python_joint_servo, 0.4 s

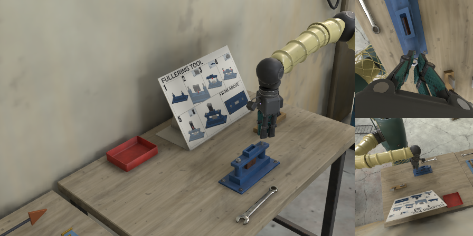R joints 116 28 81 108 -68 -86 -146, 640 24 136, 1 0 -100, 68 -73 1, 13. Torso joints 455. Base. Camera 223 1330 988, 44 -74 -50, -87 -48 -5
arm.servo_j([2.020, 0.494, 1.409, 1.887, -1.185, -1.509, -2.541])
arm.gripper.move(0.013)
torso.move(0.455)
base.move(0.000, 0.000, 0.000)

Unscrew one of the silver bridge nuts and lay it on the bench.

arm.servo_j([2.107, 0.602, 1.319, 2.004, -1.151, -1.452, -1.873])
arm.gripper.move(0.007)
